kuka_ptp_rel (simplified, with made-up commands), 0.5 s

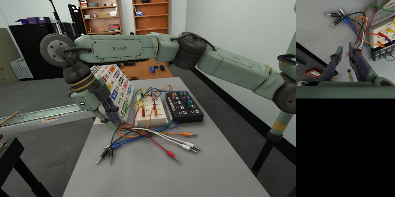R joints 5 113 -104 49 -60 113 51, 782 180 168, -27 -17 -95, -11 -97 20, 18. Torso joints 599. Base. Camera 579 494 447, 22 -84 -49, -97 -22 -6

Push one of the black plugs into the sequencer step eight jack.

PTP_REL {A1 -6.12, A2 -6.59, A3 -2.32, A4 -20.55, A5 3.61, A6 2.02, A7 21.63}
